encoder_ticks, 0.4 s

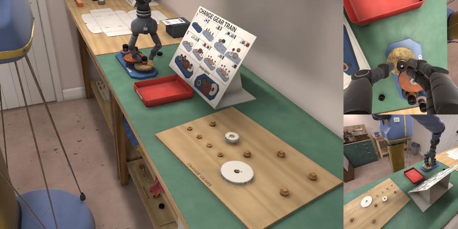R joints 99 3 -118 107 -60 1 23, 597 147 941, -1 1 -100, -98 19 1, 31, tips 0 -27 177, 15 26 178, -15 26 178. Torso joints 832. Base. Camera 317 -1288 1571, 23 81 -54, 96 -27 1
3175,2080,701,3264,1365,2058,2307,31,0,-27,177,15,26,178,-15,26,178,832,0,0,2048

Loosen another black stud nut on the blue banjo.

3131,2102,755,3260,1302,2033,2798,31,0,-27,177,15,26,178,-15,26,178,831,0,0,2048
